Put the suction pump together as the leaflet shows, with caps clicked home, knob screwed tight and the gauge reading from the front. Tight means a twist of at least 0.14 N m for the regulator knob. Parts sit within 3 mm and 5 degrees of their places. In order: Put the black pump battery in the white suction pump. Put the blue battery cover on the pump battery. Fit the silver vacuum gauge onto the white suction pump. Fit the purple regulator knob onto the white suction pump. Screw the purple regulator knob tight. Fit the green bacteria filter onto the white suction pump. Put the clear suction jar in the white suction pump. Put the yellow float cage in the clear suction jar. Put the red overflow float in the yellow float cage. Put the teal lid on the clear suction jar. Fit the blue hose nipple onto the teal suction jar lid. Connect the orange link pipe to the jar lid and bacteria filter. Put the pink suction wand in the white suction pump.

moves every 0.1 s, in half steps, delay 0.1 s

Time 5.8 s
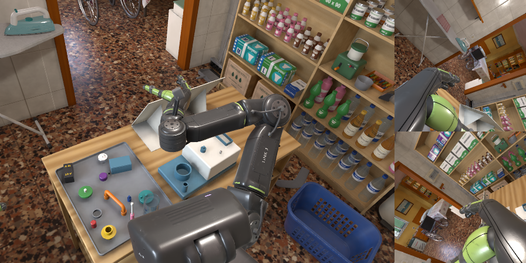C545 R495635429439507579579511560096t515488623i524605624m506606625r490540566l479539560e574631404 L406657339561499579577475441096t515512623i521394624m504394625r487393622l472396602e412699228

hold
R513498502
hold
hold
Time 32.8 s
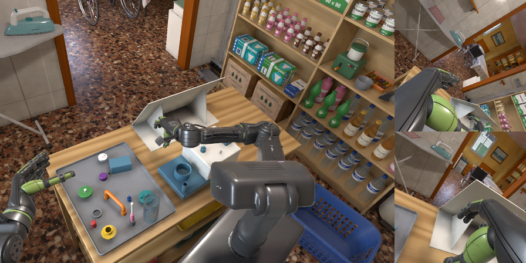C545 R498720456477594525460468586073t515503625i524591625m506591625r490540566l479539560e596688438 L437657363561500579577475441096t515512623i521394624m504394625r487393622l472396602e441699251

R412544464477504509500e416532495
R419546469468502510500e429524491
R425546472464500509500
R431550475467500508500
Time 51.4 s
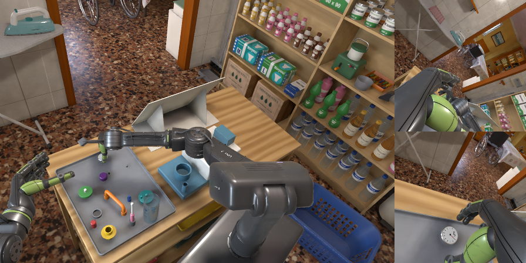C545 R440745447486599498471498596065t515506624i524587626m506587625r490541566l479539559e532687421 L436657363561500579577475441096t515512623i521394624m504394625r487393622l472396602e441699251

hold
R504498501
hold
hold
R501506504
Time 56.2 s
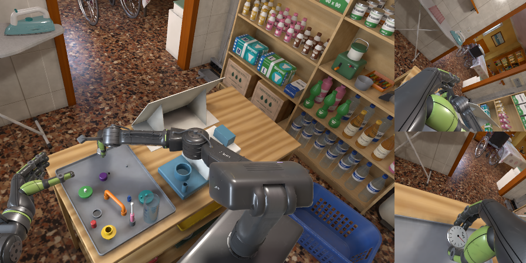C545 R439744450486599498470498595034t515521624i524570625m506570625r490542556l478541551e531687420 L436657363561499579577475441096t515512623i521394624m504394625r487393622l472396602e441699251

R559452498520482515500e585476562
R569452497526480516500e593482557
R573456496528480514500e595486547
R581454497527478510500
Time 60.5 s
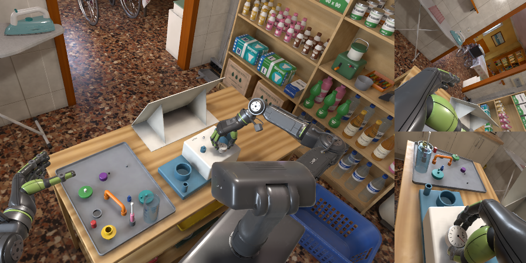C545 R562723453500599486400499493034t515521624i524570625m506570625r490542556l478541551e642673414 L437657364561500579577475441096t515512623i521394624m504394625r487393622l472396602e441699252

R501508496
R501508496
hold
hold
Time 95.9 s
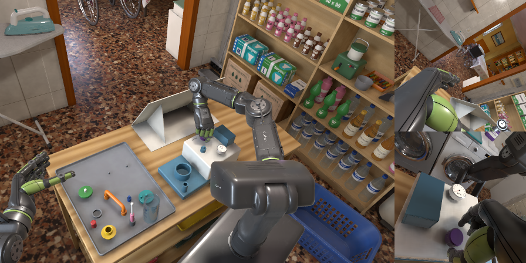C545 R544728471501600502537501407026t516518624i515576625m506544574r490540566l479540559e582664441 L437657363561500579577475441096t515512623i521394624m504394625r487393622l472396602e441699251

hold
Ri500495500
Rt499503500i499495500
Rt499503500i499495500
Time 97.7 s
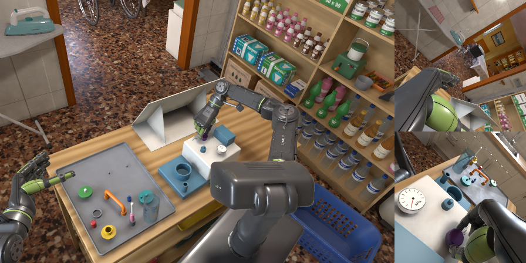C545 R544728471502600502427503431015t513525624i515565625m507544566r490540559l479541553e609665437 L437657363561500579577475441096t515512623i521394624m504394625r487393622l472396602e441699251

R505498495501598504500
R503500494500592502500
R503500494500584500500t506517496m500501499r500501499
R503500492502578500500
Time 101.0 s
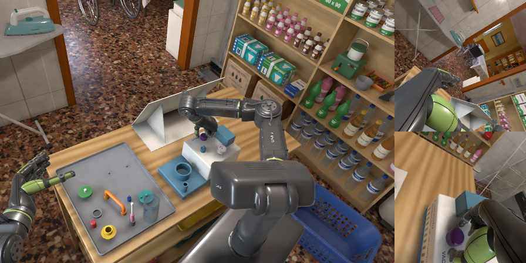C545 R544729471500600502596499527027t515518624i515576626m506544570r490541561l479539556e590665441 L437657363561500579577475441096t515512623i521394624m504394625r487393622l472396602e441699251

R502488498i500499500r500500502e496488499
R502472498m500500501r500500502e500480498
R500472498500468500500r500500502l500500501e515474496
R500486498498424500500r500500502e543478492
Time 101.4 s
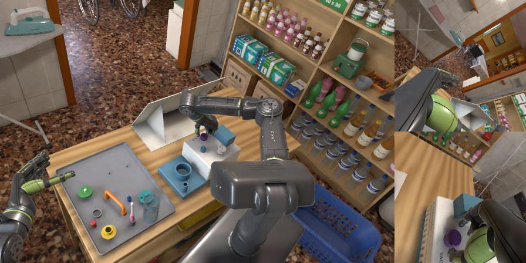C545 R544725471500600502596499529026t515518624i515576626m506544574r490541564l479539559e590662441 L437657363561500579577475441096t515512623i521394624m504394625r487393622l472396602e441699251

R503496496498398500500e564494488
R503498496500394498500
R500498498500392500500
R500498498500392500500
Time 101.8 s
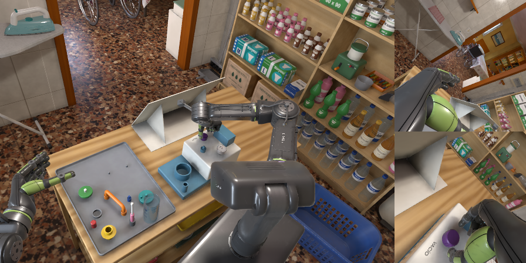C545 R544725471500600501552499586026t515518624i515576626m506544574r490541565l478539559e604661438 L437657363561500579577476441096t515512623i521394624m504394625r487393622l472396602e441698251

R501498496500392500500
R501498496500392500500
R500498498500396500500
R502498498500404500500
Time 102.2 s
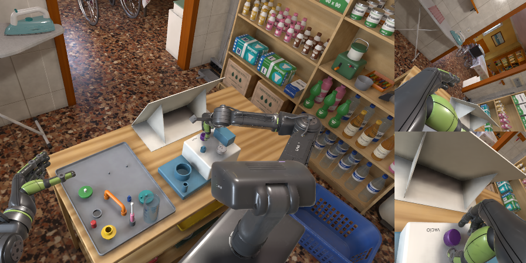C545 R544725471501600501475499597026t515518624i515576626m506544574r490541565l478539559e623667430 L437657363561500579577475441096t515512623i521394624m504394625r487393622l472396602e441699251

R502496500500412502500
R500496500500416502500
R500498500498422500500
R502498500498422500500
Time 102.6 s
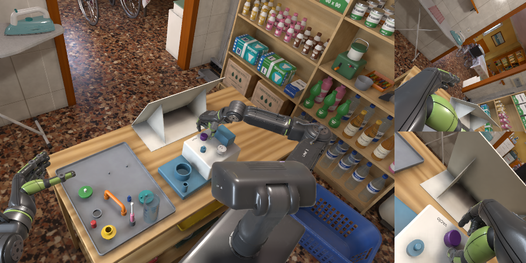C545 R544725471501600501426500567026t515518624i515576626m506544574r490541565l478539559e632671424 L437657363561500579577475441096t515512623i521394624m504394625r487393622l472396602e441699251

R502496500500420500500
R502496498500420500500
R500498498500416500500
R500498498500412500500
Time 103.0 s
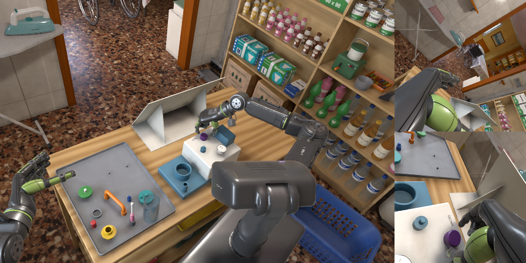C545 R544725471502600501400501508026t515518624i515576626m506544574r490541565l478539559e630670426 L437657364561500579577475441096t515512623i521394624m504394625r487393622l472396602e441699251

R500498498500406500500e430476539
R498496498498398498500
R498494498500394498500
R501498496498390498500
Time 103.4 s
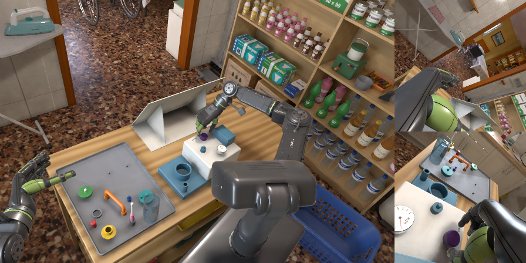C545 R544725471501600502420502441026t515518624i515576626m506544574r490541565l478539559e616666434 L437657364561500579577475441096t515512623i521394624m504394625r487393622l472396602e441698251

R501498496498392498500e391492528
R501498496500390498500
R501498496500390498500
R503498496501392496500e416492507
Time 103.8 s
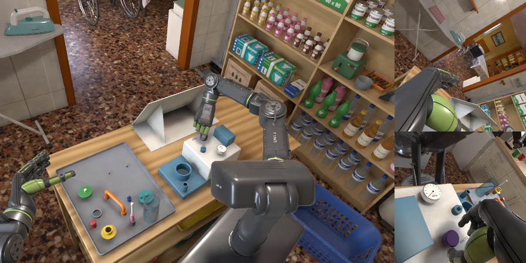C545 R544725471500600502487502401026t515518624i515576626m506544574r490541565l478539559e594664440 L437657364561500579577475441096t515512623i521394624m504394625r487393622l472396602e441698251

R503502496501410496500
R502512498501452496500
R502520498
R504516499
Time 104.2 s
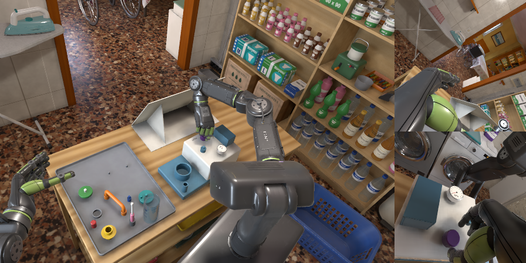C545 R544726470500600502536501407026t515518624i515576626m506544574r490541565l478539559e583664441 L437657363561500579577475441096t515512623i521394624m504394625r487393622l472396602e441699251

R502510498
hold
hold
hold
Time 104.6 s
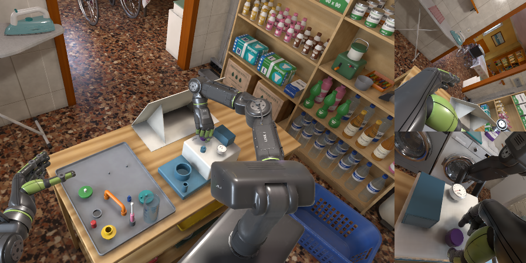C545 R544729471501600502537501407026t515518624i515576626m506544574r490541565l478539559e582665441 L437657363561500579577475441096t515512623i521394624m504394625r487393622l472396602e441699251

Rt500505500i500493500
hold
Ri500493499
Rt500504500i500493499
Rt500504500i500494500
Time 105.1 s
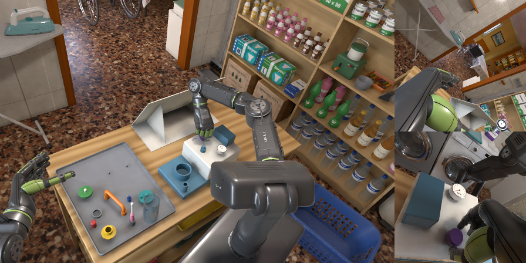C545 R544729471501600502537501407019t515522624i515570626m506544574r490541565l478539559e582665441 L437657363561500579577475441096t515512623i521394624m504394625r487393622l472396602e441699251

Rt500501500
R502498498t501510498i502491498
R502498498t502523493i503479492m500500497r500500497l501501498
Rt504534487i506469485
Rt504532488m500500497l501501497
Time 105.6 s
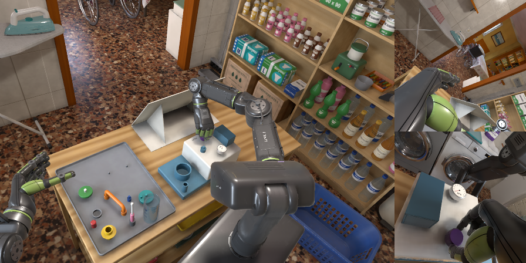C545 R544729471501600502537501407015t515524624i515566625m506544573r490541565l478539559e582665441 L437657363561500579577475441096t515512623i521394624m504394625r487393622l472396602e441699251

R502498498500520500500t504534487i506468486m500500497r500500497
R502498498502562502500m500500497l500500498
R504498499502594502500m500500497r500500497l500500498e559504496
R504498499502606502500
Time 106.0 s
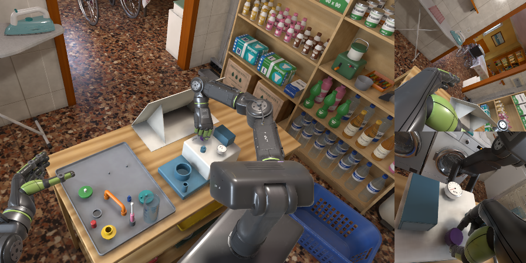C545 R544729471501600502517502402013t514526624i515565625m506544569r491541561l479540556e585666441 L436657363561500579577475441096t515512623i521394624m504394625r487393622l472396602e441699251

R504498499500610502500t507533487m500500497r499500497l500500498
R504498499500612502500e600502479
R504498497500610502500t509533487m500500497r500501498l500501498
R504498497502610502500
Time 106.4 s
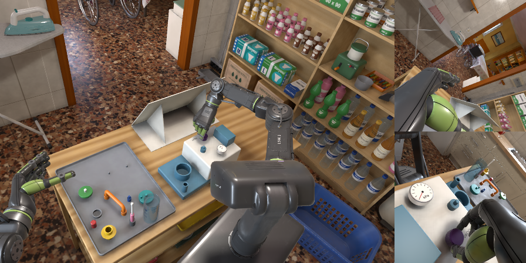C545 R544729471502600502442502419013t511526624i516565625m506544566r490540558l479540553e604666438 L437657363561500579577475441096t515512623i521394624m504394625r487393622l472396602e441698251

R505498495502606502500t510533487m500501498r500501499l500501498
R503498494501600504500
R503498494502592502500t510532488r499501499
R503498492500584502500
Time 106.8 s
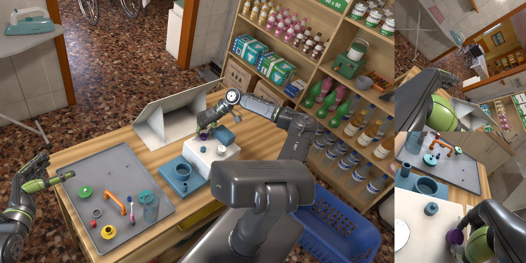C545 R544729471501600502402502482013t511526624i516566625m506545563r490541557l478541551e624669430 L437657364561500579577475441096t515512623i521394624m504394625r487393622l472396602e441698251

R501498492500578502500
R501498490500576500500
R501498490500576500500
R501498490502576500500
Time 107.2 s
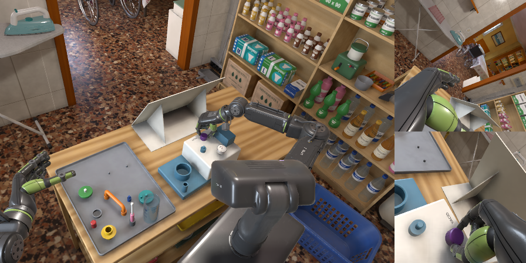C545 R544729472501600501408501540013t512527624i515566625m506545563r490542556l478542551e632671424 L437657364561500579577475441096t515512623i521394624m504394625r487393622l472396602e441698251

R499498490502576500500t510532488r500501499
R499498492502580502500
R499498492500586502500
R497498492500592500500e441478537
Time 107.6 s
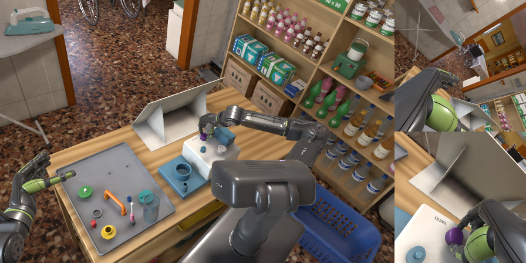C545 R545729472500600501445499584013t514527624i515566625m506545563r490543556l478542551e631671425 L437657364561500579577475441096t515512623i521394624m504394625r487393622l472396602e441698251

R495498491500602500500e417472548
R495498493502608500500e407468548
R497498496502610500500
R496498497502608498500
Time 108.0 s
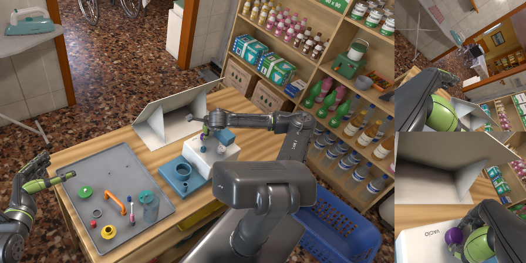C545 R545729471499600501515499599013t516527624i515566625m506545563r490543556l478542551e617666433 L437657364561500579577475441096t515512623i521394624m504394625r487393622l472396602e441699251

R496498497500610498500e397486529
R496498499500610500500
R498498500502608500500
R498498500502578500500
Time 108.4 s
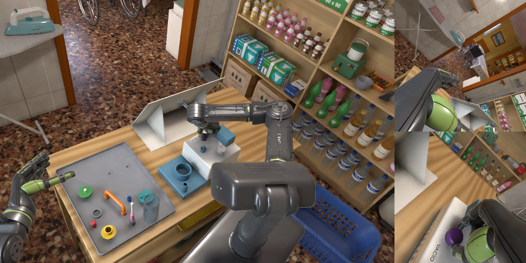C545 R545729471500600501581500558013t511527624i516566626m506545563r490543556l478542551e597663440 L437657363561500579577475441096t515512623i521394624m504394625r487393622l472396602e441699252

R500498498500536500500t515531488i505467485
R500496498e490494501
hold
Rt518531488i505468486
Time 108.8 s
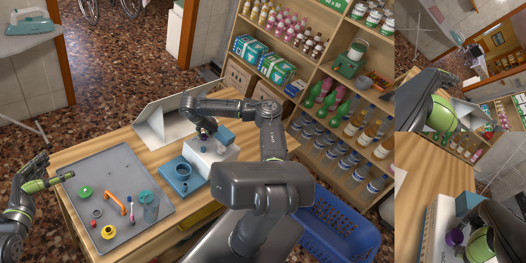C545 R545729471500600502596500527012t508528623i516566625m506545563r490543556l478542551e591664441 L437657363561500579577475441096t515512623i521394624m504394625r487393622l472396602e441699251

Rt515529490i504471488
R498498500t508513497i501486496
R498500500t499500500i500501500
R500490502t500497500i499502500
R500476500t500495500i500504500
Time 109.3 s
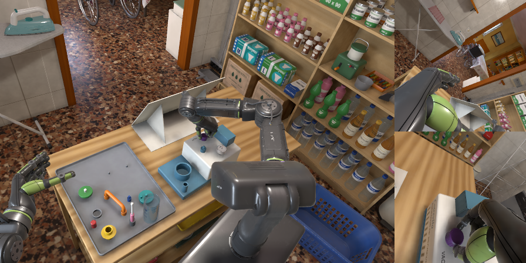C545 R544729471500600502596500527014t507527623i516568626m506545563r490543556l478542551e590664441 L437657363561500579577475441096t515512623i521394624m504394625r487393622l472396602e441699251

R500460498t504488500i500511500m500499504r500499502l500499501e500482498
R501450496t505490501i499509500m500500506r500498506l501498505e499466496
R503444496t505494501m500500506r500499505l500499504e495460495
R503442496t504499501m500500506r500499503l500499503e499462494
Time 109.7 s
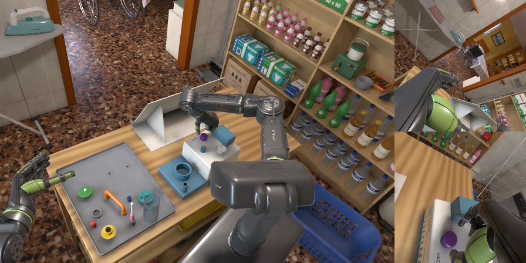C545 R544720471500600502596500526029t512516624i516577626m506544568r490541559l478540554e591660440 L437657363561500579577475441096t515512623i521394624m504394625r487393622l472396602e441699251

R500450498m500499505r500500502l500500502e495470495
R500462500m500499504r500500502
R502476500r500500502l501500502
Rr500500502
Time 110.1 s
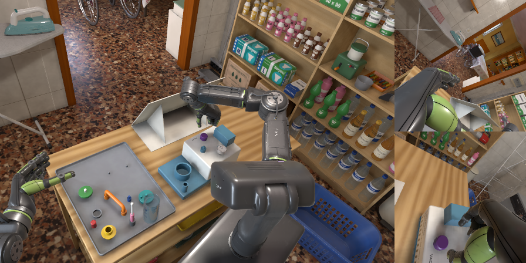C545 R544711471500600502596500526029t514516625i515578626m506543573r490541562l478540556e591653439 L437657363561500579577475441096t515512623i521394624m504394625r487393622l472396602e441699251

Rr500500502l500500502
Rr500500502l500500502
hold
Rt501499500i500502500m500500502
Rt500492501i502510501m499502516
Rt500481501i505520501m498515537
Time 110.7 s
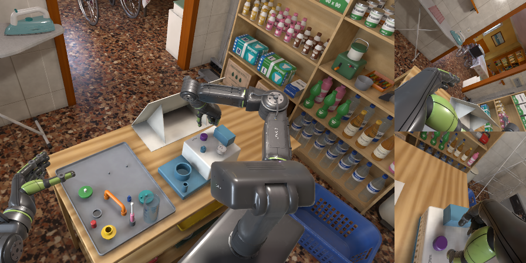C545 R544711471500600502596500526029t515516625i515578626m506543574r490541565l478540559e591653439 L437657363561500579577475441096t515512623i521394624m504394625r487393622l472396602e441699251

Rt500475499i506521500m499547547r500499501
Rt501480497i506518497m501559534
Ri504509497m502544513
Rm502524501
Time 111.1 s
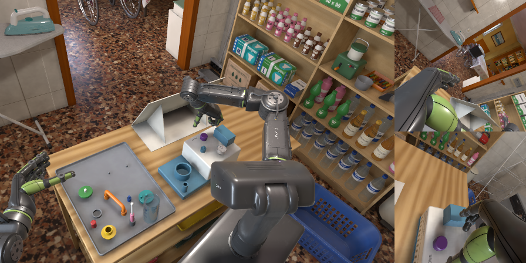C545 R544711471500600502596500526084t515492624i521600626m505582624r490540566l478540559e591653439 L437657363561500579577475441096t515512623i521394624m504394625r487393622l472396602e441699251

hold
hold
Ri501504499
hold
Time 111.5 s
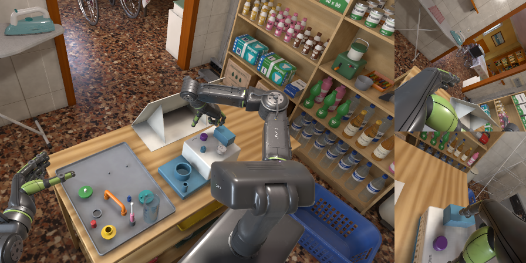C545 R544711471500600502596500526096t515488623i523602626m507606625r490540566l478540559e591653439 L437657363561500579577475441096t515512623i521394624m504394625r487393622l472396602e441699251

hold
R491490491502494500500t500510501i500489500m500488500
R480484483506488503500
R467488473515484506500i500490500m500488500
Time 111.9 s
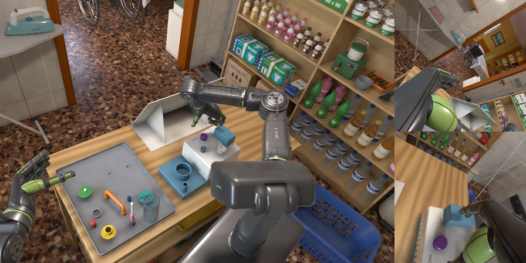C545 R544710471500600502596499528096t516490623i524602625m507604625r490540566l478540559e591653439 L437657363561500579577475441096t515512623i521394624m504394625r487393622l472396602e441699251

R460494466523482509500t499506500
R452500463527480512500t500509501i500496501m500496500r500500499
R449504461526478514500t500503500i500499500m500499500r501500500
R441510456520476513500r500501500e468492500
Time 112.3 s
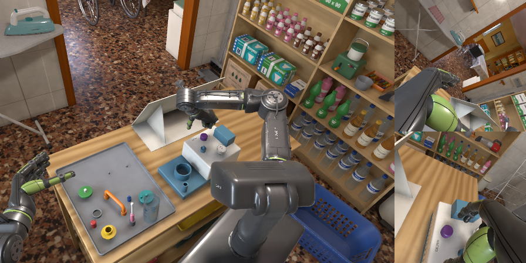C545 R535709465493598517592500540076t515501624i524592625m507592625r490540566l478540559e589652439 L437657363561500579577475441096t515512623i521394624m504394625r487393622l472396602e441699251

R432512451517474510500i500502500m500501500r500500501e452488498
R422514447511472506500
R418516447504472503500
R416516446500472500500
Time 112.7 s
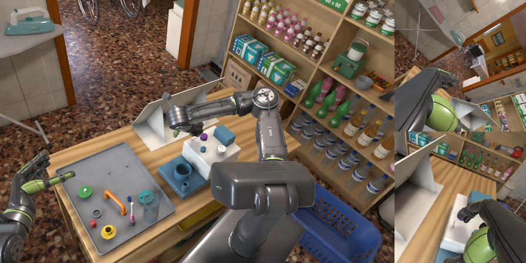C545 R520712456482595527582499557075t515502624i524592626m507592625r490540566l478540559e580650439 L437657363561500579577475441096t515512623i521394624m504394625r487393622l472396602e441699251

R418518447500472500500
R420520447502472500500e423500484
R420520447502472502500
R418520449502472502500
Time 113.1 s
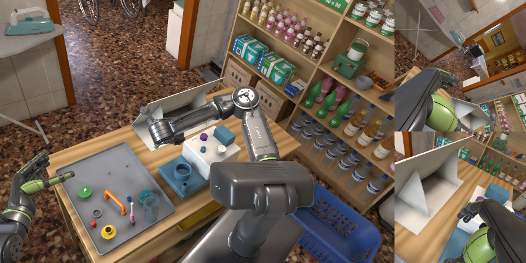C545 R501716444477594524569498573075t515502624i524592626m507592625r490540567l478540559e563651436 L437657363561500579577475441096t515512623i521394624m504394625r487393622l472396602e441699251

R418522449502472500500
R418522449502472500500e427512470
R420524449502472502500e430512466
R420524449502472502500e434516465
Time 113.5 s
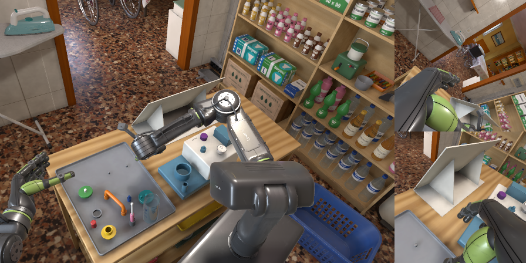C545 R482721433473594520552497585075t515502624i524592626m507592625r490540567l478540559e548653431 L437657363561500579577475441096t515512623i521394624m504394625r487393622l472396602e441699251

R420526447502472502500e436522463
R420526449504472501500e439520460
R422528451504474501500e444538462
R420528451502474498500e447548461
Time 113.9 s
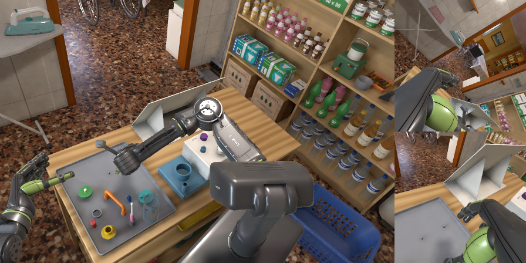C545 R464727422469594516534496594075t515502624i524592626m507592625r490540567l478540559e534657423 L437657363561500579577475441096t515512623i521394624m504394625r487393622l472396602e441699251

R421530453499474492500
R423530455496472485500
R427532460494474481500
R432534463493476479500e454558439 Le499502504
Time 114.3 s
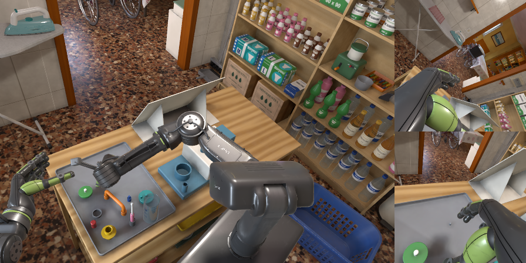C545 R447734411473596509514495599075t515502624i524592626m507592625r490540567l478540559e522666413 L436657363561500579577475441096t515512623i521394624m504394625r487393622l472396602e441699251

R442536468492478481500e464568441
R460538479496484487500e474564450
R477534489499492496500e487548464
R494520497e496528483
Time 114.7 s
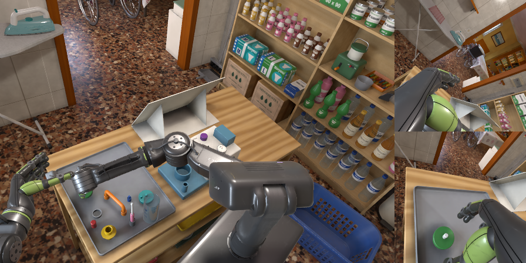C545 R434742404486599501498499600075t515502624i524592626m507592625r490540567l478540559e514678401 L436657363561499579577475441096t515512623i521394624m504394625r487393622l472396602e441699251

hold
R504498503
hold
hold
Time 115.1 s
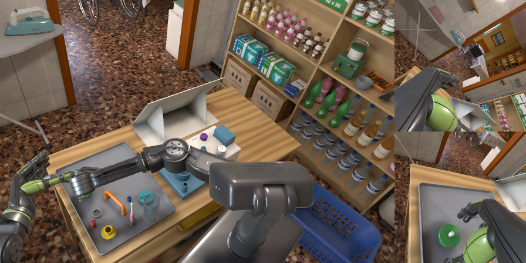C545 R433745404486599501497499600075t515502624i524592626m507592625r490540567l478540559e513681399 L437657363561500579577475441096t515512623i521394624m504394625r487393622l472396602e441699252

hold
hold
R506498501
R506498503
hold
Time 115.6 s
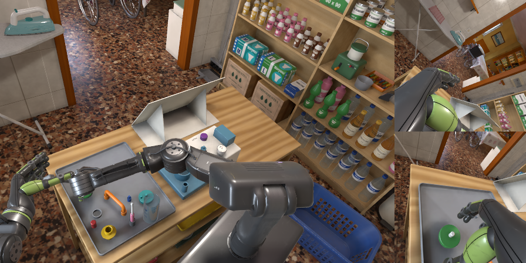C545 R432745403486599501497499600075t515502624i524592626m507592625r490540567l478540559e513681399 L436657363561500579577475441096t515512623i521394624m504394625r487393622l472396602e441699251

hold
hold
R501508506
R500520512e503530492
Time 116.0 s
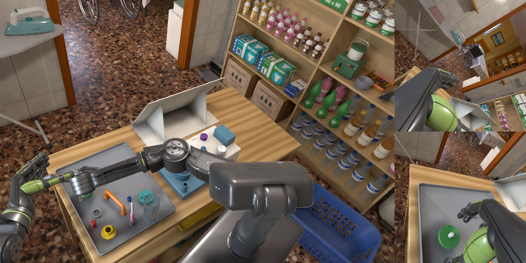C545 R433745404486599501497499600075t515502624i524592626m507592625r490540567l478540559e513681399 L437657363561500579577475441096t515512623i521394624m504394625r487393622l472396602e441699251

R500532514e504542488
R500538512e500542482
R499534504e499534480
R502526500e496526481
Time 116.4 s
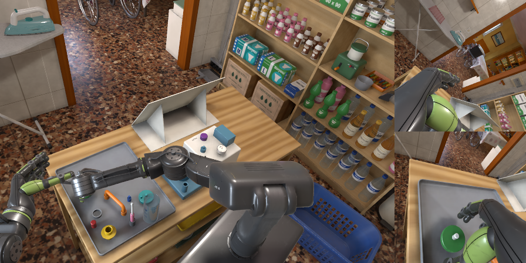C545 R432753407486599501497499600075t515502624i524592626m507592625r490540567l478540559e514688398 L436657363561500579577475441096t515512623i521394624m504394625r487393622l472396602e441699251

R502512500
hold
R504498501
hold
Rt500506500i500497500m500495500
hold
